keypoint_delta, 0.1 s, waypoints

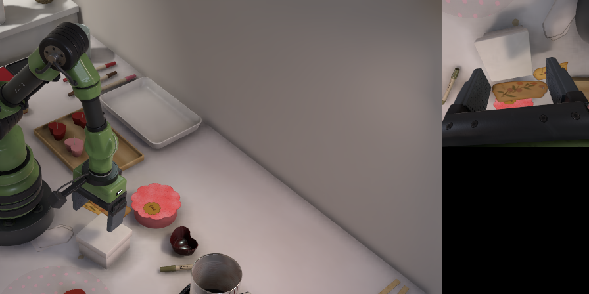R -159 1047 974, -7 100 -2, -83 -5 56, 78. Camera 1157, 5 66 75, 100 -8 0

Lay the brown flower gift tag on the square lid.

R504502480495500500502500494
